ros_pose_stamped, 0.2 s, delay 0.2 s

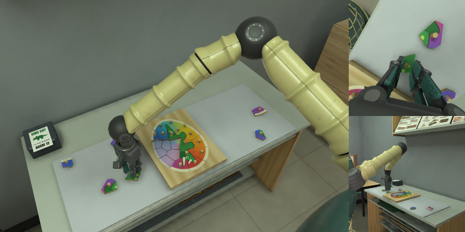R 749 83 58, 0 -1 -100, 99 13 -1, 24. Camera 215 369 944, 50 -48 -72, -71 -70 -2
pose: {position: {x: 0.7485, y: 0.0835, z: 0.0581}, orientation: {x: 0.659, y: 0.752, z: -0.004, w: 0.000}}
gripper: {position: 0.0240}

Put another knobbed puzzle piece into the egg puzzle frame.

pose: {position: {x: 0.7478, y: 0.0811, z: 0.0579}, orientation: {x: 0.660, y: 0.751, z: -0.004, w: 0.000}}
